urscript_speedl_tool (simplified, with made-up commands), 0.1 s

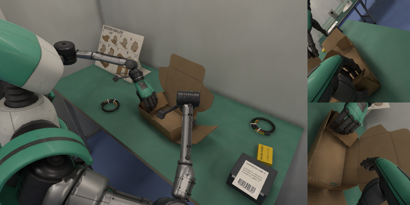R 121 541 587, 37 91 17, -27 -6 96, 96, tips 15 -19 119, 21 112 121, 4 114 122, -13 114 118, -28 111 97. L -68 615 720, 8 100 -1, -54 5 84, 42, tips 16 -20 125, 21 -78 126, 4 -76 125, -13 -72 122, -28 -74 109. Base. Camera 668, -3 63 77, 100 5 0

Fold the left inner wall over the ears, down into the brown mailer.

right: speedl(in_tool([-0.031, 0.001, 0.021, -0.09, -0.23, -0.61]), a=5)
right: rq_move(0)
right: set_thumb([0.000, 0.000, 0.000])
right: set_index([0.000, 0.000, 0.000])
right: set_middle([0.000, 0.000, 0.000])
right: set_ring([0.000, 0.000, 0.000])
right: set_little([0.000, 0.000, 0.000])
left: speedl(in_tool([0.000, 0.000, 0.000, 0.00, 0.00, 0.00]), a=5)
left: rq_move(150)
left: set_thumb([0.000, 0.000, 0.000])
left: set_index([0.000, 0.000, 0.000])
left: set_middle([0.000, 0.000, 0.000])
left: set_ring([0.000, 0.000, 0.000])
left: set_little([0.000, 0.000, 0.000])
set_base([0.000, 0.000, 0.00])
